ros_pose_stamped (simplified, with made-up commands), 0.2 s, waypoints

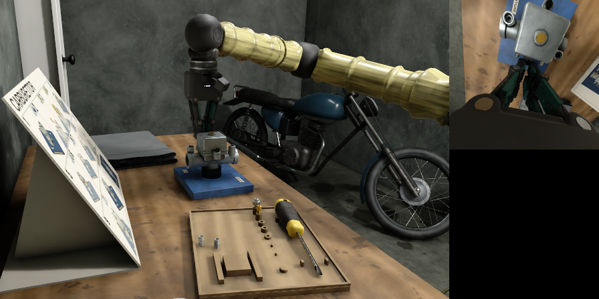R 723 -282 927, 1 0 -100, 95 30 1, 8. Camera 746 655 1164, -8 -96 -28, -100 8 1
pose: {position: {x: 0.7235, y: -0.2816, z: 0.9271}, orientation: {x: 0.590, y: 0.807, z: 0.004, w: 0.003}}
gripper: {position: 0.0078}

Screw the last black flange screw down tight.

pose: {position: {x: 0.7143, y: -0.2821, z: 0.9267}, orientation: {x: 0.739, y: 0.673, z: 0.004, w: 0.004}}
gripper: {position: 0.0120}
